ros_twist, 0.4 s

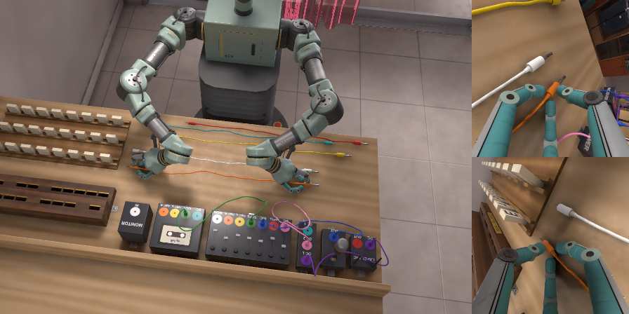R 557 -319 19, -5 -73 -68, 5 68 -73, 21, tips 0 -18 146, 17 9 146, -16 9 146. L 540 289 19, -2 73 -68, -2 68 73, 22, tips 0 20 147, 17 -9 146, -16 -9 146. Base. Camera 1314 124 1511, -49 -5 -87, -13 99 1

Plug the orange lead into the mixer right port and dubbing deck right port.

right_twist: {linear: {x: -0.002, y: 0.000, z: -0.003}, angular: {x: 0.00, y: 0.00, z: 0.00}}
right_gripper: {position: 0.022}
right_thumb: {thumb_x: 0.000, thumb_y: 0.000, thumb_z: 0.000}
right_index: {index_x: -0.002, index_y: 0.002, index_z: 0.000}
right_middle: {middle_x: 0.002, middle_y: 0.003, middle_z: 0.002}
left_twist: {linear: {x: 0.000, y: 0.000, z: 0.000}, angular: {x: 0.00, y: 0.00, z: 0.00}}
left_gripper: {position: 0.024}
left_thumb: {thumb_x: 0.000, thumb_y: 0.000, thumb_z: 0.000}
left_index: {index_x: 0.002, index_y: -0.006, index_z: 0.002}
left_middle: {middle_x: -0.002, middle_y: -0.003, middle_z: 0.001}
cmd_vel: {linear: {x: 0.000, y: 0.000}, angular: {z: 0.000}}
